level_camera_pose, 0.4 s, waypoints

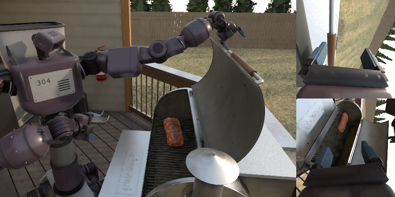R -228 493 763, 44 43 79, 21 -90 38, 80. L 480 217 1201, 71 69 12, 70 -70 -9, 94. Camera 1728, 0 43 90, 100 -1 0
R443623441544543579521410538080 L620554550571569512570430491094

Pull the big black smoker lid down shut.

L617557551571569511570429492094
